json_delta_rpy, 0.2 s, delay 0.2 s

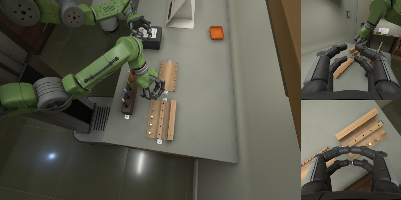R 547 -31 113, 39 -29 -88, -62 -79 -1, 0, tips 18 -8 130, 18 5 130, -18 12 130, -18 -12 130. L 477 251 190, 49 -87 0, -87 -49 0, 18, tips 18 17 147, 18 -17 147, -18 -17 147, -18 17 146. Base. Camera 561 -296 716, -7 37 -93, 100 6 -5

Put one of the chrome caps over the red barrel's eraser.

{"right": {"position": {"x": -22.8, "y": 33.3, "z": 22.4}}}
